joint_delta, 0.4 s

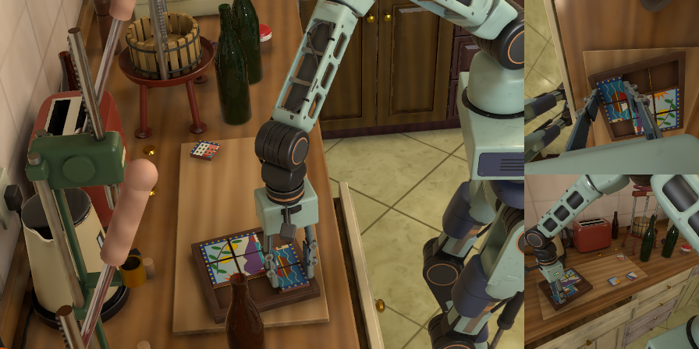R joints -25 47 26 90 -25 49 -51, 435 374 56, 0 0 -100, 93 36 0, 51. Torso joints 422. Base. Camera 324 1401 1100, 11 -78 -62, -99 -8 -7

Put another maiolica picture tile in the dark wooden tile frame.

R500500500500500500500515 B500500500
